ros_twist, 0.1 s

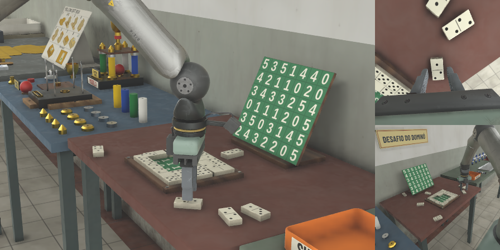R 495 -369 37, 0 0 -100, -62 -79 0, 40. Base. Camera -4 -1277 475, 46 84 -28, 88 -48 0

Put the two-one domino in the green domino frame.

twist: {linear: {x: -0.005, y: 0.002, z: -0.050}, angular: {x: 0.00, y: 0.00, z: 0.00}}
gripper: {position: 0.040}
cmd_vel: {linear: {x: 0.000, y: 0.000}, angular: {z: 0.00}}
